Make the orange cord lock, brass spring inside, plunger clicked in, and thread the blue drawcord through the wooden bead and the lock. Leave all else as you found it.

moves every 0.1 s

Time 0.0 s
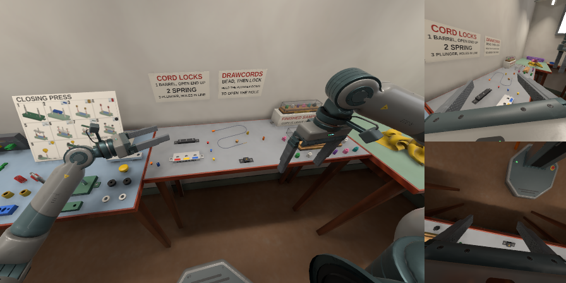C543 R576600325500600500402500479128e652560300 L450595366578511561562474426128e368624254

R500499499 L500499499
R500497499 L500497499
R500493499e499495501 L500493499e501495501
R500487499e499489501 L499487499e501489501
R499480499e499481501 L499480499e501481500
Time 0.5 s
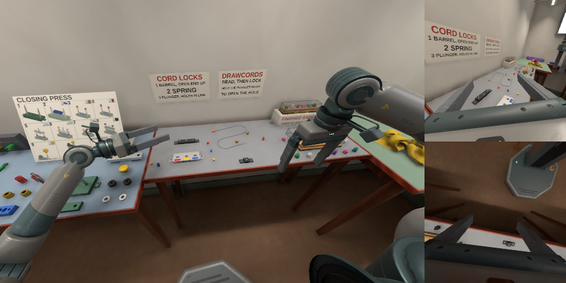C543 R576600325500600500402500479128e652559300 L450594366578511561562474426128e368624254

R499474499e499476501 L499474499e501475501
R499468499e499472502 L500468499e500470502
R500464499e498470503 L500464499e499468503
R500466499e499470502 L500466499e499469502
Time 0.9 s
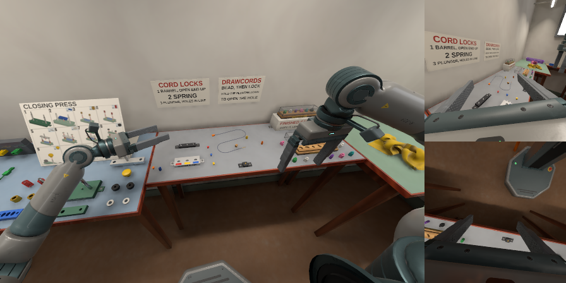C543 R576599325500600500402500479128e652559300 L450594367578511561562474426128e368624255

R500468499e499471502 L500468499e500470502
R500470498e499472501 L500470498e501471501
R500470499e499471501 L500470498e501471501
R499470499e499471501 L500470498e501471501
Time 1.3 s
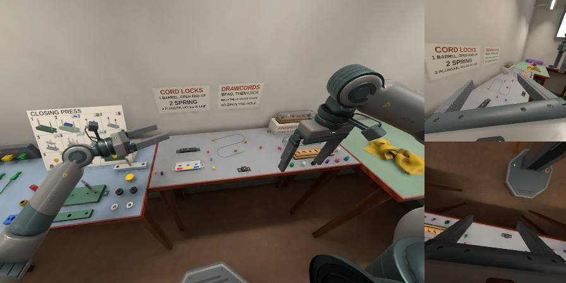C543 R576598325500600500402500479128e652559300 L450593366578511561562474426128e367624255

R499470499e499471501 L499470499e501471501
R499470499e499471501 L499469499e501471501
R500470499e499471501 L499470499e501471501
R500470498e499472501 L500470499e501471501
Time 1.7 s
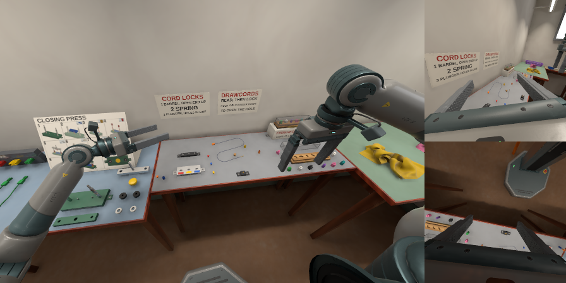C543 R576598325500600500402500479128e652559300 L450593366578511561562474426128e367624255

R500470498e499471501 L500470499e501471501
R500470498e499471501 L500470499e501471501
R500469499e499471502 L500469499e501471501
R500469499e499471502 L500469499e500471501
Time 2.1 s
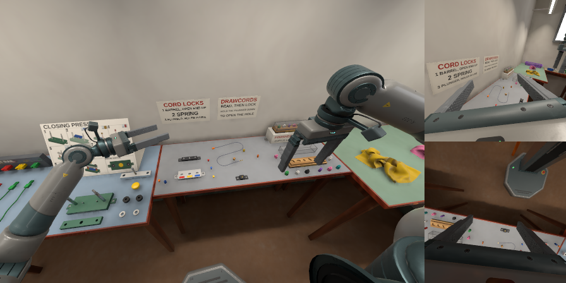C543 R576598325500600500402500479128e652559300 L450593366578511561562474426128e367624255

R499470499e499472502 L500470499e501472501
R499473499e500473501 L500473498e501473500
R499478499e500474499 L499478498e502476498
R500485499e500481499 L499485498e502482498
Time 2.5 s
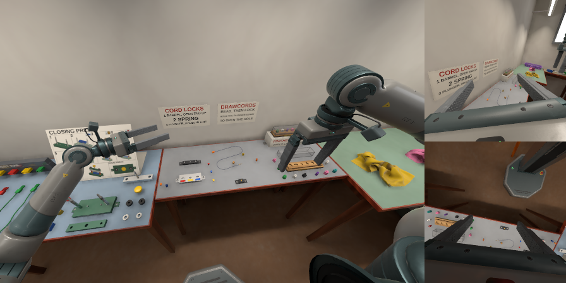C543 R576599325500600500402500479128e652559300 L450594366578511561562474426128e367624255

L499491499
L500496499
hold
hold
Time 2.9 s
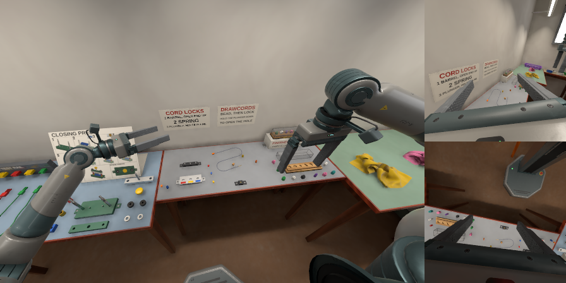C543 R576600325500600500402500479128e653560300 L450595366578511561562474426128e368625254

hold
hold
B500498498
B502491491
B505479479
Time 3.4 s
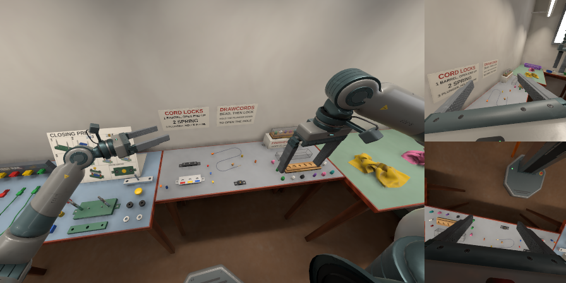C543 R577600325500600500402500479128e654560300 L450595366578510561561474426128e369625255

R503500500 B508465465
B510452454
B511443445
B511439440
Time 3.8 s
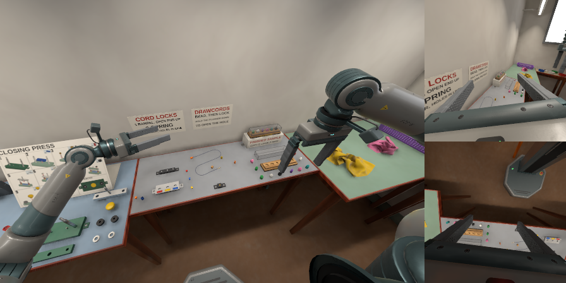C543 R577600325500600499402500479128e654560299 L451595367578511561561474426128e369625254

B511438438
B511439439
B510444444
B509453452
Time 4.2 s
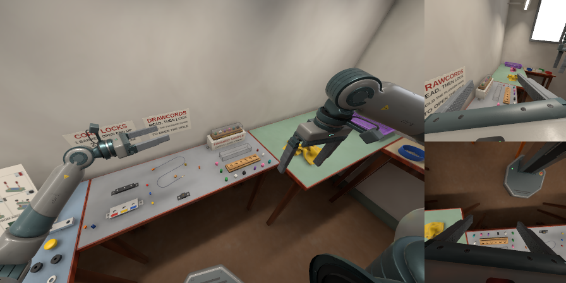C543 R576600325500600500402500479128e652559299 L450595366578511561562474426128e367624253

B507464463
B505477476
B503490490
hold
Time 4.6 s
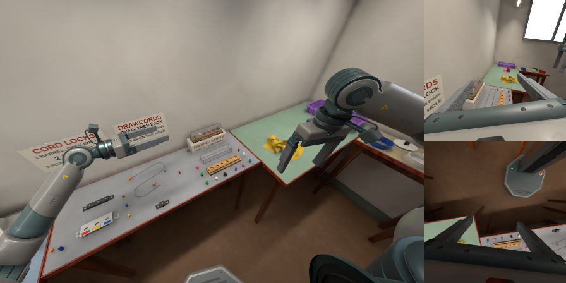C543 R575600324499600500402499479128e650560300 L449595366578511561562474426128e365624253

hold
hold
hold
hold
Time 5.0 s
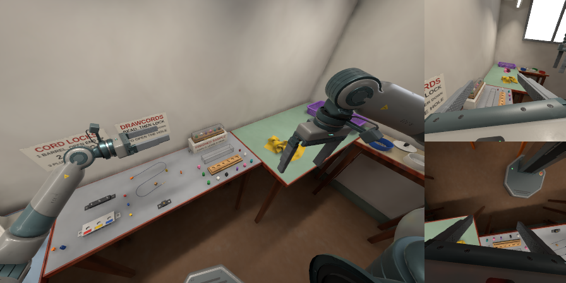C543 R576600325500600500402500479128e653560300 L450595366578510561562474426128e368624254

hold
hold
hold
hold
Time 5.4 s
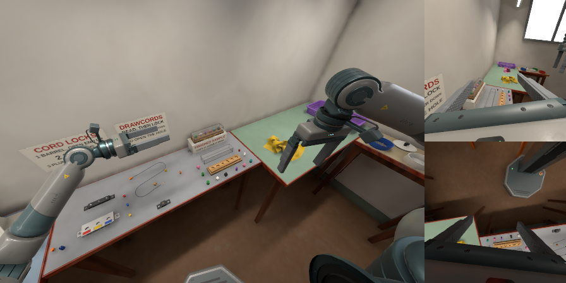C543 R576600325500600500402500479128e653560300 L450595366578511561562474426128e368624254

R498499498
R496501497499500502500
R491502495497499504500
R484503492495498506500
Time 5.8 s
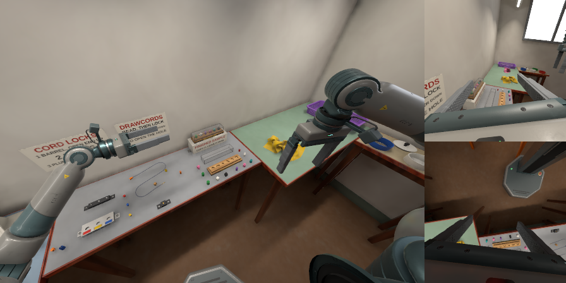C543 R575601325498600499402498479128e652560300 L450595366578511561562474426128e368624254

R477504489493498508500
R471505486492497511500
R465505483490498514500
R459504480488498516500
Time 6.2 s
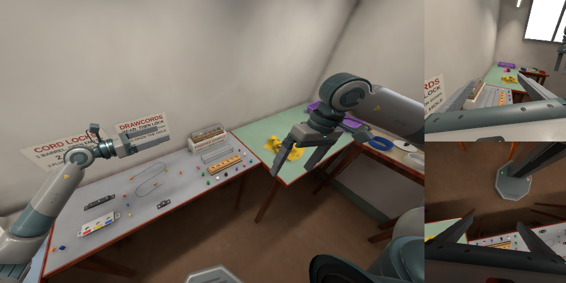C543 R567602321488599490404486477128e652562301 L450595366578511561562474426128e368624254

R453501476485498518500e494508509
R448498474483499521500
R444493473481500523500
R440488473479502525500
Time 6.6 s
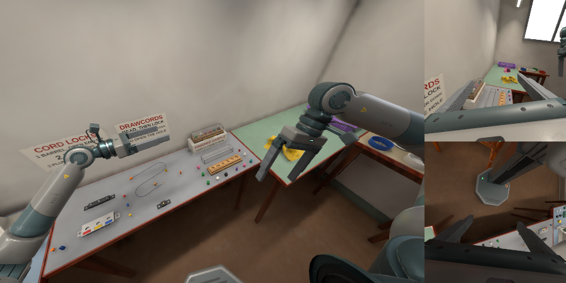C543 R551603313468591473410462480128e650565304 L450595366578511561562474426128e368625254

R438481475478503527500
R436475478476506528500e492519508
R435468483474509529500e492520507
R435462490472512529500e492520507
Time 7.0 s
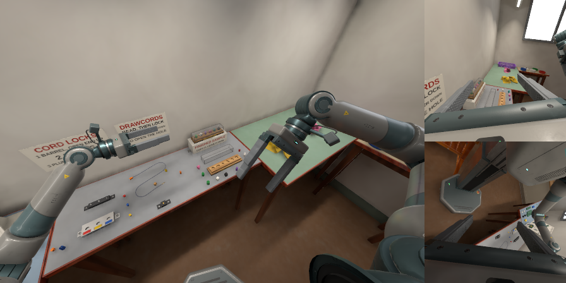C543 R531596306443568454424435498128e647571307 L450595366578511561562474426128e368624254

R437458499471514529500e489524508
R440456510469517528500e488524508
R443456522468520526500e488527507
R447459534467523524500e487528506
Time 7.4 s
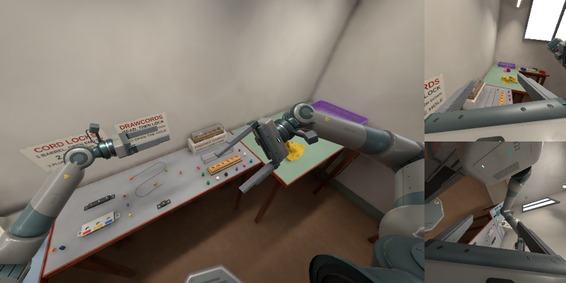C543 R512583307419530449449420533128e643578309 L450595366578511561562474426128e368624254

R450465543468525522500e486530506
R454473551468526519500e484531507
R457483556469527516500e481531508
R460493558470527513500e480532508
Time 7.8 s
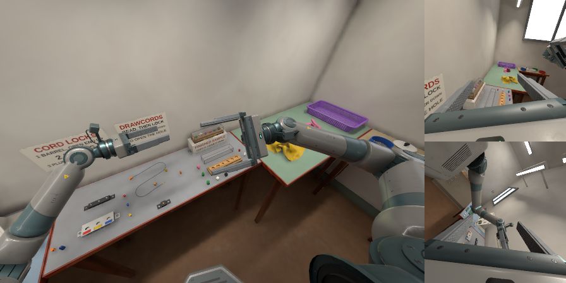C543 R496573322405496469480431570128e639587312 L450595366578511561562474426128e368624254

R462504557471527510500e478530509
R464514554473526506500
R466522548475524503500
R467530542476523500500
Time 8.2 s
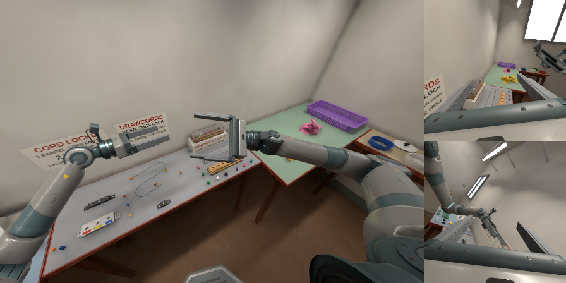C543 R484576340402483500508455589128e632596315 L450595366578511561562474426128e368624254

R469536535477522498500
R470541529478521495500e469528510
R473545522480519493500
R475550515480517491500
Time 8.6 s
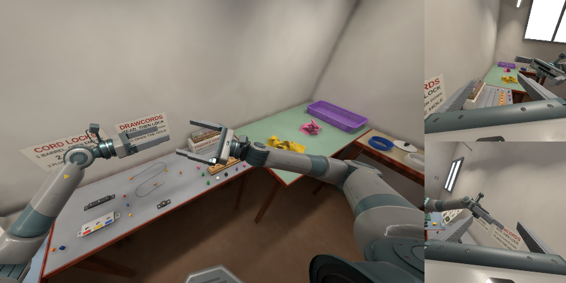C543 R475588351404489526528477593128e622606317 L450595366578511561562474426128e368624254

R478554509481516489500e469525507
R481556504482514488500e469523506
R484556498483513487500e470522505
R487556493484511486500e472519505
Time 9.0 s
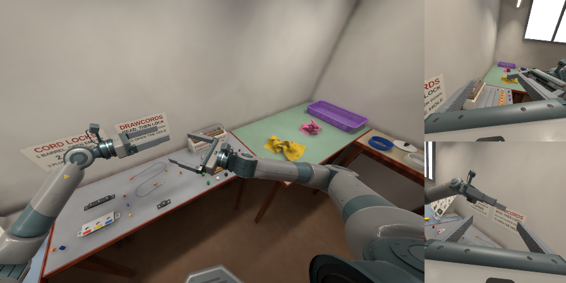C543 R468605353409507542541492591128e613614319 L450595366578511561562474426128e368624254

R490554488485510485500e472518504
R493552485486508485500e474516504
R496549483487507485500e475515503
R498545481488506485500e477514502
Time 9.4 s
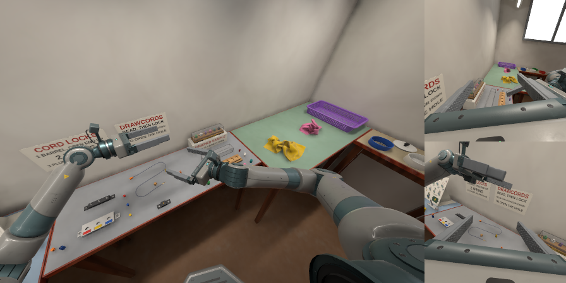C543 R465622349417528547549499587128e605619320 L450595366578511561562474426128e368624254

R499541480489505486500
R500536479491504487500
R502532480492503488500e482510501
R503528481493502489500e484509500
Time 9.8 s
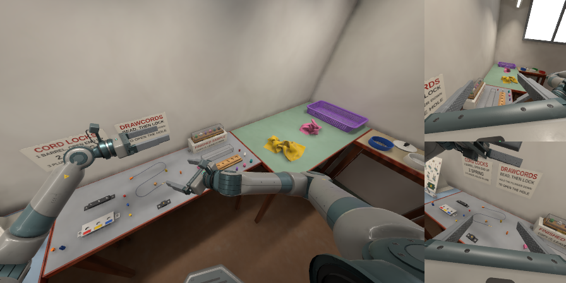C543 R465635343424545547553501585128e598624320 L450595366578511561562474426128e368624254

R503523483494502491500
R503519485495501492500
R503515488497501494500
R503511491498501495500
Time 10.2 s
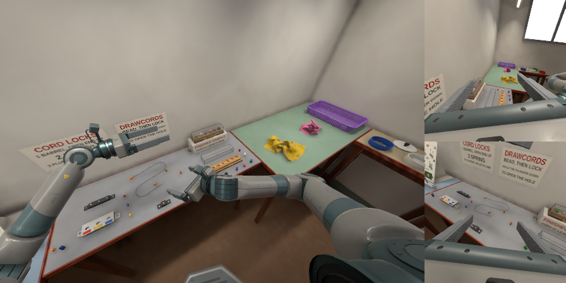C543 R465642338430555546555500584128e594626320 L450595366578511561562474426128e368624254

R502507494
R501502496499500498500
hold
hold
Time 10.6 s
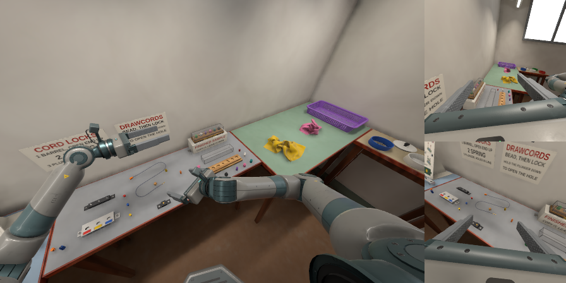C543 R466644337432557545555500583128e593626320 L450595366578511561562474426128e368624254

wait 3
R501499499
R502498499
hold
hold
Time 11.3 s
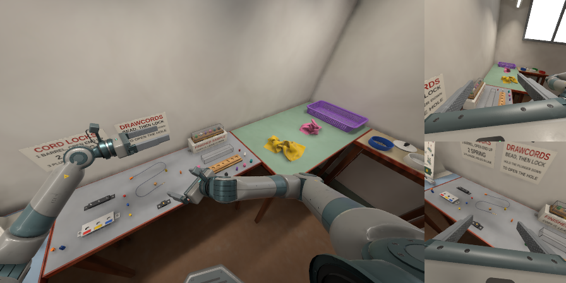C543 R466643337432558545555500583128e593626320 L450595366578511561562474426128e368624254

hold
R497501497 L497501496499499501500
R491504495500500500460 L492504493498498502500
R483510492500500500460 L484508486497497503500
R475514490500500500460 L476512480495496504500
